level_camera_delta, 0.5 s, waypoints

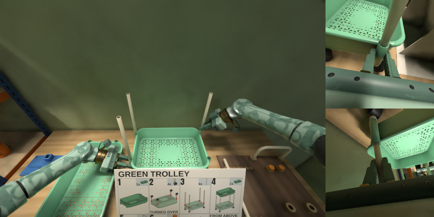R 215 490 469, -64 74 19, -26 2 -96, 14. L -156 573 309, 90 44 1, 1 0 -100, 21. Base. Head 0 38. Camera 1457, 0 61 79, 100 0 0

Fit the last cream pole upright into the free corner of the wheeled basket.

R500508498499499499486 L501501501500501500479 B500500500
